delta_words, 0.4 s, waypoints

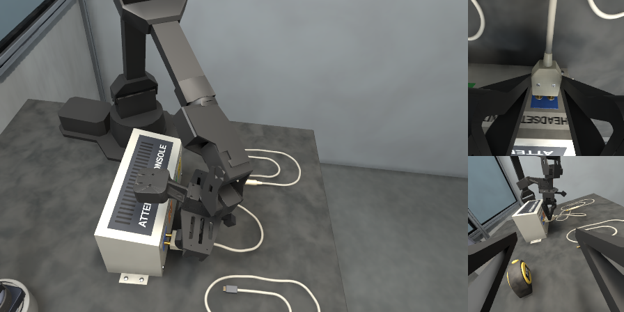R -6 458 18, -8 10 99, 96 27 5, 66. L -32 536 304, -33 95 1, -4 0 -100, 30. Camera 612, 8 72 69, 99 -11 0

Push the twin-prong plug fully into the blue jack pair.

R right 0 L left 9 away 1 tipaway 0 close 5
